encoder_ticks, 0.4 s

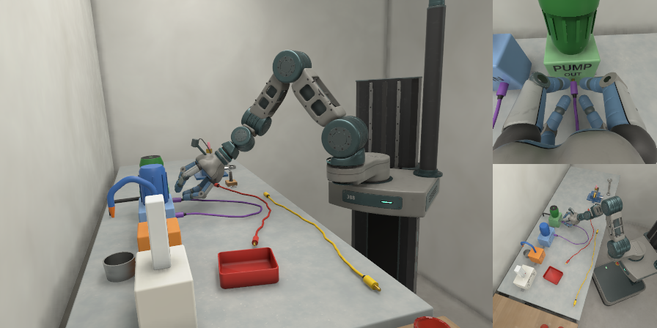R joints 6 80 30 121 -34 -13 98, 447 -483 67, 59 -55 -59, -79 -24 -57, 30, tips 0 -25 157, 25 0 157, 0 24 157, -25 0 157. Torso joints 582. Base. Camera 1236 365 391, -79 -58 -21, -58 81 -6
2113,2953,2387,3423,1664,1895,3159,30,0,-25,157,25,0,157,0,24,157,-25,0,157,582,0,0,2048

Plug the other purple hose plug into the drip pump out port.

2143,2951,2437,3401,1606,1912,3091,31,0,-25,157,25,0,157,0,24,157,-25,0,157,582,0,0,2048
